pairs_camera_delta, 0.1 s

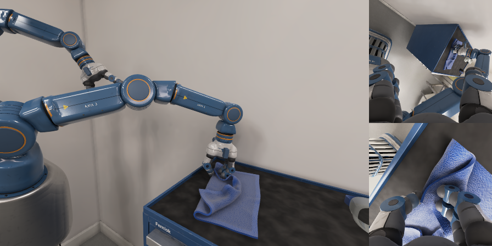R 121 175 688, -16 97 19, 98 13 16, 21, tips 0 -23 116, 15 20 116, -15 20 116. L -316 -125 747, 54 84 7, 84 -53 -8, 115, tips 0 72 116, 15 -71 117, -15 -71 117. Camera 1305, 2 -98 -21

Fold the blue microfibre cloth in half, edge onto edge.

R: position x=+2 y=+2 z=+0 rotation rx=-0.1 ry=-0.7 rz=+3.4 grip=-7 thumb thumb_x=+0 thumb_y=+4 thumb_z=+0 index index_x=+0 index_y=-3 index_z=+1 middle middle_x=+0 middle_y=-2 middle_z=+1 | L: position x=+1 y=+0 z=+0
